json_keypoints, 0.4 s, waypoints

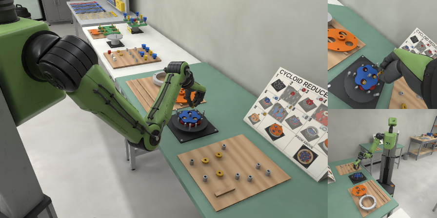R 578 -298 979, 1 1 -100, 87 -49 0, 4, tips 16 38 124, 24 58 125, 6 56 125, -10 43 56. Base. Camera -292 -606 1570, 73 38 -56, 47 -88 2
{"arm": {"points": [576.7, -299.2, 1098.6, 567.3, -291.7, 978.6, 588.2, -303.5, 978.6], "thumb": [15.5, 37.9, 123.7], "index": [23.7, 57.9, 124.9], "middle": [6.1, 55.6, 124.8], "ring": [-10.0, 43.0, 55.9]}, "base": [0.0, 0.0, 0.000]}

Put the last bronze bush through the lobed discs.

{"arm": {"points": [622.3, -272.3, 1046.0, 612.8, -269.0, 926.0, 631.6, -275.7, 926.0], "thumb": [17.0, 47.7, 120.1], "index": [22.4, 51.7, 122.9], "middle": [5.9, 51.3, 122.9], "ring": [-10.0, 42.6, 56.3]}, "base": [0.1, 0.0, 0.000]}
